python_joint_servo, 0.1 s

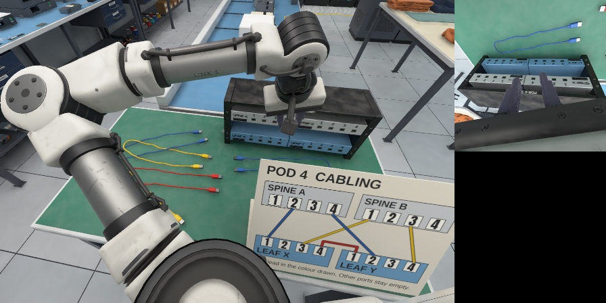R joints -39 109 65 128 -102 -82 -84, 583 -231 269, 29 -28 -92, 23 95 -22, 32. Torso joints 684. Base. Head -10 50. Camera 246 -14 591, 63 -11 -77, -18 -98 0
arm.servo_j([-0.688, 1.898, 1.131, 2.241, -1.782, -1.423, -1.467])
arm.gripper.move(0.032)
torso.move(0.684)
base.move(0.000, 0.000, 0.000)
head.move(-0.177, 0.872)

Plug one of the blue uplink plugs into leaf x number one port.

arm.servo_j([-0.639, 1.911, 1.226, 2.232, -1.653, -1.549, -1.806])
